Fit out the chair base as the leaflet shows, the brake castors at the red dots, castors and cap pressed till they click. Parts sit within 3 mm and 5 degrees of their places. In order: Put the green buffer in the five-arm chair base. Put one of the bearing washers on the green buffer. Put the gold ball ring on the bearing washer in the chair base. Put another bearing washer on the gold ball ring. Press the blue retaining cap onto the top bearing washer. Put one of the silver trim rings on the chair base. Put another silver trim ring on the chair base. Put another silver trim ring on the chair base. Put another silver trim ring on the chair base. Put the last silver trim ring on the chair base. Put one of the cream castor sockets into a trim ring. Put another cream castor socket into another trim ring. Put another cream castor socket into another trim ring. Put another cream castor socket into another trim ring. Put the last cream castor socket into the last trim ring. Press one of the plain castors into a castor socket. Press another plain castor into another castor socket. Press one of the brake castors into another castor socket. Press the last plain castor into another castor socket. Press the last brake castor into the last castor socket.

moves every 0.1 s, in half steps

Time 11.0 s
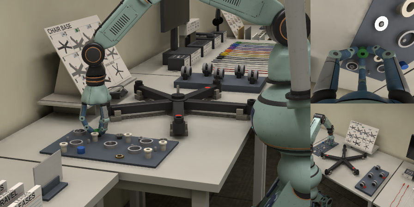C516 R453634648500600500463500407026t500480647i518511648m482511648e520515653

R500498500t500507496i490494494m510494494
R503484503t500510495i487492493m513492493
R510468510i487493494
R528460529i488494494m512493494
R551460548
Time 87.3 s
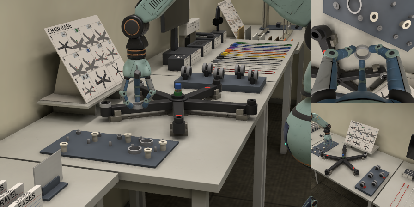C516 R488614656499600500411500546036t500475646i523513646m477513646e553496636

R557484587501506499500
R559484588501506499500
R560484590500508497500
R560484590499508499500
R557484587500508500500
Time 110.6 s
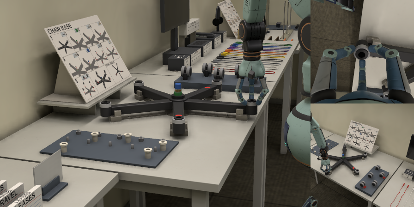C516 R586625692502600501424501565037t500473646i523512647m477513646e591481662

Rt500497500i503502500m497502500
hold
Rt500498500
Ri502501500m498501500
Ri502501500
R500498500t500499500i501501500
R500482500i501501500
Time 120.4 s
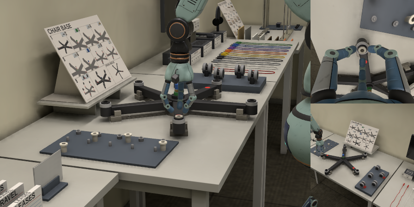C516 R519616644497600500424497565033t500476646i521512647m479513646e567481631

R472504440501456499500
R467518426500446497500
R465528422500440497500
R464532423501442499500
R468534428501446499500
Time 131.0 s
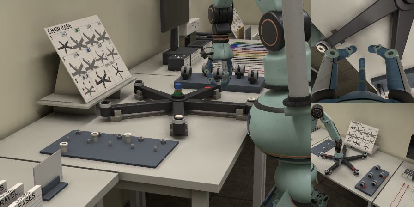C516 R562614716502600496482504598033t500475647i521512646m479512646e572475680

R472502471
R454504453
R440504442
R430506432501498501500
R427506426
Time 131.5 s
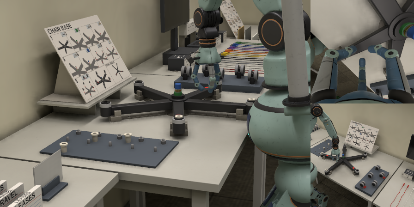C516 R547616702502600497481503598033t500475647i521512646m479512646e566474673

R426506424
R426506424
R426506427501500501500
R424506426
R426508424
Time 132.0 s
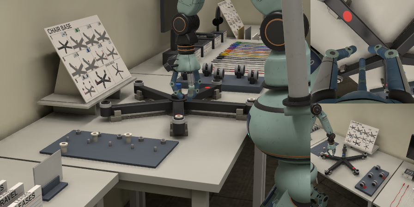C516 R527617682502600499481502598033t500475647i521512646m479512646e556475663

R424508426
R424506426500498503500
R424506426
R423506424
R424506426
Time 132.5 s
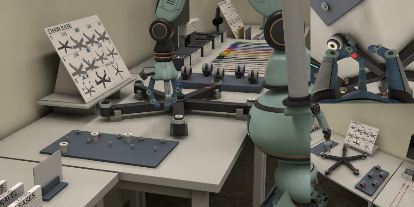C516 R506619661501600499480501598033t500475647i521512646m479512646e546479654

R424506426
R424508426501500501500
R424510426
R427512426
R433518434
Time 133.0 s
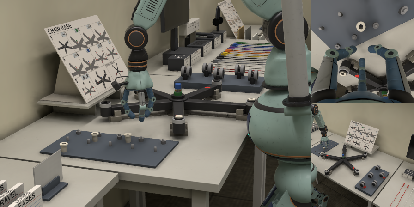C516 R486622641501600500480500598033t500475647i521512646m479512646e535486644

R440524442500498503500
R459528459
R478528477
R490518493
R497506500
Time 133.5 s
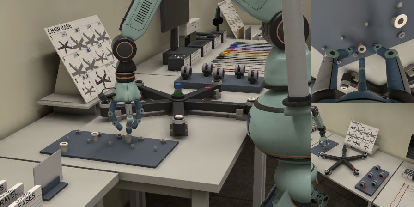C516 R478628634500600501479499598033t500475647i521512646m479512646e528494638

hold
hold
R500500500
hold
R501500499
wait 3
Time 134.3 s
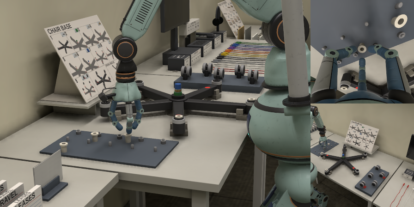C516 R478628634500600500479499598033t500475647i521512646m479512646e528494638

R499512499
R500524497
R499524499
R499518499t500505500i496498500m504498500
R500510500
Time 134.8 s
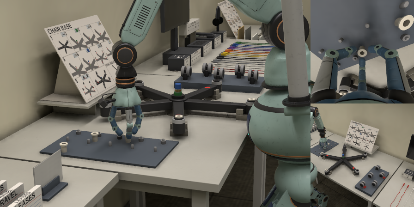C516 R478633633500600500480500598032t500476647i521512646m479512646e525497638

R500504500t500505500m504498500
R500502500t500505500i496498500m504498500
Rt500505500i496498500m504498500
Rt500505500i496498500m504498500
Rt500502499i497498499m503498499
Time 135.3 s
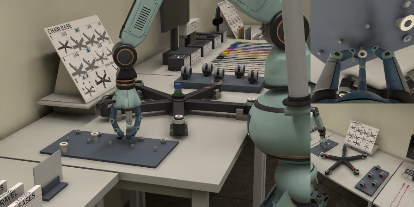C516 R478633633500600500479500598021t500483647i516510647m484510647e525497638

R500498500t500508496i490494495m510494494
R500482500t500513493i484490490m517489490
R500466506t500515492i481490489m519488488
R501460527501498499500i482491490m518489489
R502464554503494497500
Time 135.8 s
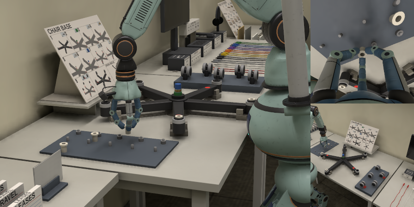C516 R478626637500600501478499598018t500484646i515508646m485509646e528493639

R502470579504492499500
R502476599504490499500i483492491
R503484606506490497500
R503486606506490497500
R503486606506490497500
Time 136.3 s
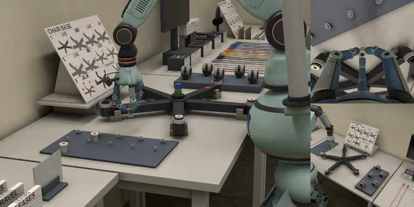C516 R479621664502600505469496595018t500484646i515508646m485509646e532490651

R503486606506490497500
R503488609507490496500
R503488609507490496500
R503488606506490497500
R503488606506490497500i483493490m519488488
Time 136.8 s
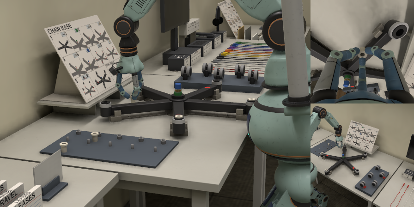C516 R480617694504599510460493591018t500484646i515508646m485509646e534492663

R503488606507490496500
R502488607507490496500
R502488605506490497500
R503488606506490497500
R503486609506490497500
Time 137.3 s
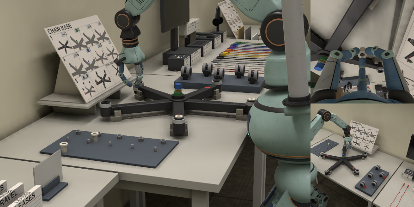C516 R481614723506599515451490587018t500484646i514508645m484509646e535497675

R503488606506490497500
R503488606507490496500
R503488606507490496500i484493492
R503488609504490496500
R503492609504490496500
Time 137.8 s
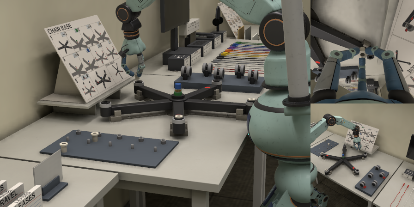C516 R482610752509598519443489581018t500484646i514509645m484509646e535507688

R503500603506492497500
R502508591506492497500
R502518565506492497500
R501526538
R498518516503498500500
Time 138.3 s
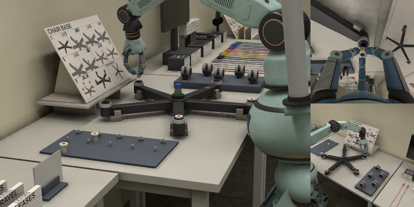C516 R483614771510597523438488578018t500485646i514509646m484509646e535522698

hold
hold
hold
R499510499503500497500
R497518500506500494500
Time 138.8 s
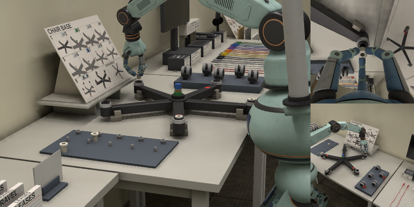C516 R483616771511596525438487577018t500485646i514509646m484509646e534523698

R497518500
R499514499
hold
R499502496
R497502494t499513494m520489488
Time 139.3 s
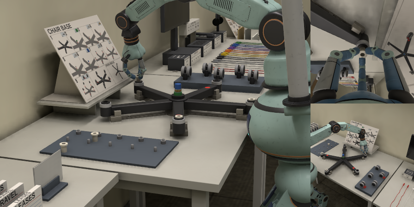C516 R482618770512596526438487577018t500485646i514509646m484509646e533525698

R499502496499500501500
R501502501490500504500
R503504506482500507500
R503506509477500508500
R503508509477500508500
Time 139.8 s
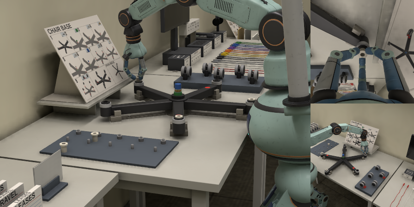C516 R483619771507599513438494578018t500485646i514509646m484509646e535529701

R503510509480500508500
R503510509484500507500
R501506504490500504500
hold
R500500500
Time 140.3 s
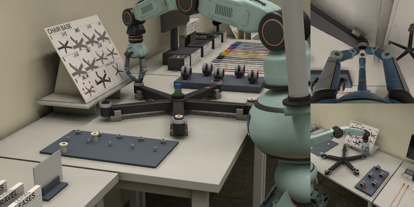C516 R483621772503600503438499579018t500485646i514509646m484509646e537537706

hold
Rt499510495i487494494m515491491
Rt500503498i496498498m505497497
Rt500499500i501500500m499500500
Rt500497500i503502500m498501500
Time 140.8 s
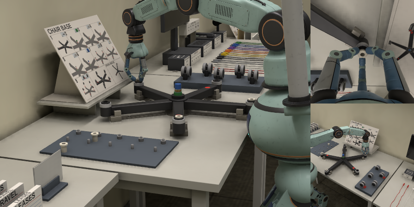C516 R483621772503600503438499579021t500483646i516509646m483510646e537537706

Rt500495500i504502500m496502500
Rt500493500i506503500m495503500
Ri504502500m496502500
Rm498501500
R500496500
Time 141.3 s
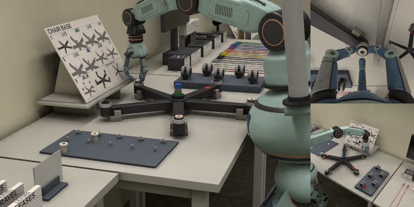C516 R483621772503600503438499579033t500476646i521512646m478513646e537537706

R500482500
R499464499
R497456489
R493458476
R482470448499500501500
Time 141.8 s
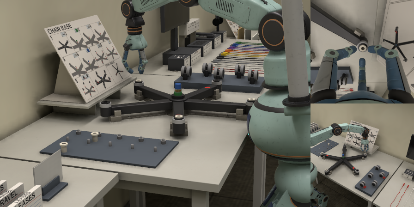C516 R482612768503600504438499579033t500476646i521512646m478513646e537529704

R472486421
R468498405
R468504399
R467506398
R465506399
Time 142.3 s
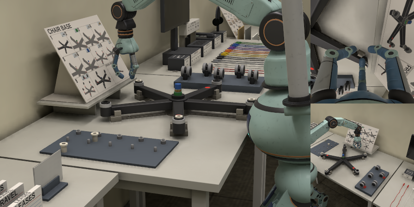C516 R473612742502600503438499579033t500476646i521512646m478513646e533513691

R465506399
R465508399
R465508396497500500500
R467508398
R468508399
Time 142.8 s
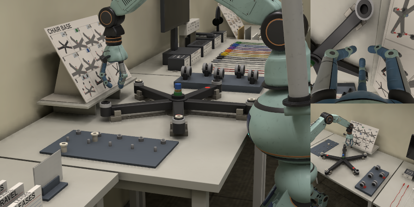C516 R464614714502600503438499579033t500476646i521512646m478513646e528507677

R467508401499500501500
R465508399
R465508399
R467508398
R467508398
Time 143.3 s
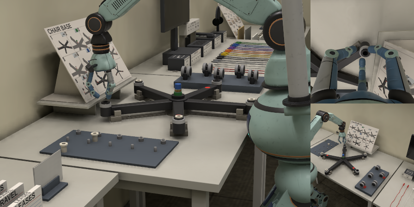C516 R455616690502600502438499579033t500476646i521512646m478513646e524506664

R465508396499500501500
R465508399
R467508401
R465508399497500500500
R464508398
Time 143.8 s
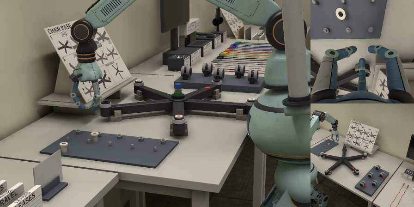C516 R445618659502600501438500579033t500476646i521512646m478513646e518509651

R465508396499500501500
R465508399
R467508398499500501500
R467510401
R465512399
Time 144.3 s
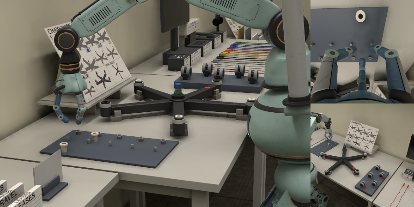C516 R437620634501600501439500579033t500476646i521512646m478513646e513517637

R468520408499500501500
R472526418
R481530443
R490530470499500501500
R494518489
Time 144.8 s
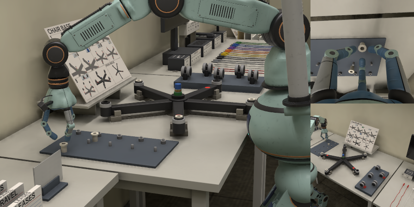C516 R431628615501600501439500579033t500476646i521512646m478513646e509530628

hold
R500500500
hold
R500502500
R500512500
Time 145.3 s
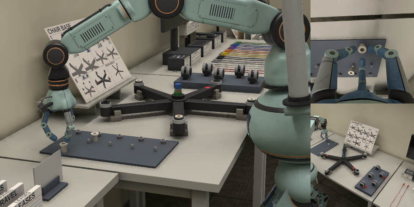C516 R430628615500600500439500579033t500476646i521512646m478513646e509531628

R500522500
R500524500
R500520500t500504500i497498500m504498500
R500512500
R500506500t500504500m504498500
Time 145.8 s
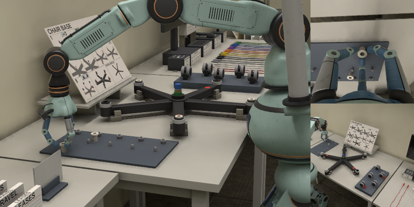C516 R430633615500600500439500579027t500479646i519511646m481511647e508534627

Rt500504500i497498500m504498500
Rt500504500i497498500m504498500
Rt500504500m504497500
Rt500499500i497498500m500499500
R500496500t500504498i494497497m507496496
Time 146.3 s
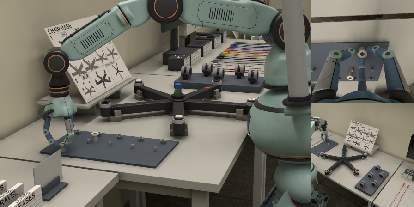C516 R431633615500600500439500579022t500481647i516509647m483509647e508534627

R500484500t500510495i487493493m514492492
R501468504t500516492i483490489m520489488
R507462521t500515493i484491491m518490490
R512464541504500499500
R519468565506500497500
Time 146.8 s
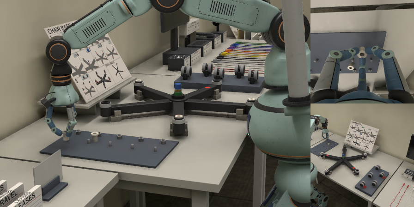C516 R432626620500600501439499579018t500484646i515508645m485509646e510527630

R525474582507500496500m518489489
R529480592507500496500
R529484592507500496500
R528484594509500497500
R529486595509500497500
